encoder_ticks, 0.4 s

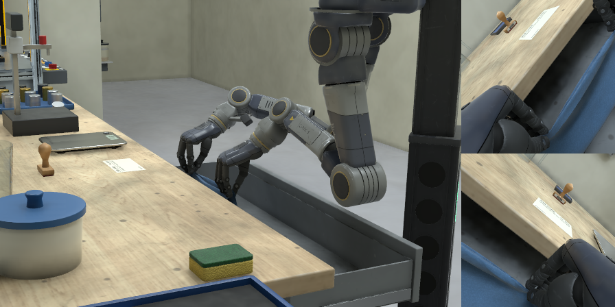R joints -10 15 8 87 36 -66 -52, 524 -64 865, 17 18 -97, 65 72 24, 0, tips 14 39 125, 23 49 125, 3 50 126, -12 47 121, -28 49 109. L joints -35 -12 -9 116 -40 -83 61, 357 92 867, 10 3 -99, -94 -33 -11, 0, tips 14 -38 125, 19 -51 126, 4 -50 126, -13 -47 121, -27 -49 109. Torso joints 638. Camera -216 1766 1401, 31 -92 -24, -94 -33 1
1937,2213,2144,3033,2457,1298,1462,0,14,39,125,23,49,125,3,50,126,-12,47,121,-28,49,109,1650,1914,1941,3364,1595,1105,2741,0,14,-38,125,19,-51,126,4,-50,126,-13,-47,121,-27,-49,109,638

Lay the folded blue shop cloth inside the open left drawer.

1937,2207,2147,3029,2478,1313,1449,0,17,63,115,19,37,120,5,42,122,-12,47,121,-28,50,109,1650,1911,1942,3366,1594,1107,2742,0,17,-62,115,19,-36,120,5,-45,123,-13,-47,121,-27,-49,109,638
